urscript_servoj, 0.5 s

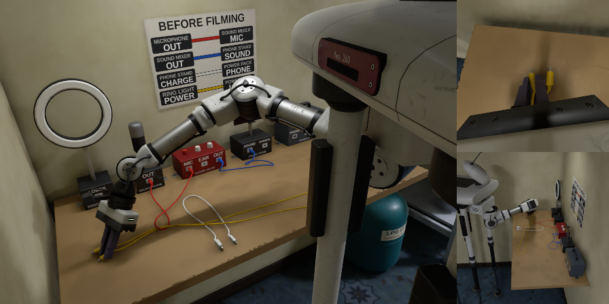R joints -37 105 -118 80 -45 38 138, 340 645 16, -40 37 -84, 70 72 -1, 11. Torso joints 634. Base. Camera -315 352 583, 90 -5 -44, -9 -99 -7
servoj([-0.6378, 1.8240, -2.0612, 1.4032, -0.7870, 0.6718, 2.4073])
rq_move(229)
set_torso([0.634])
set_base([0.000, 0.000, 0.0000])

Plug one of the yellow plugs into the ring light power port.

servoj([-0.5991, 1.8647, -1.9504, 1.3636, -0.7246, 0.8565, 2.2789])
rq_move(255)
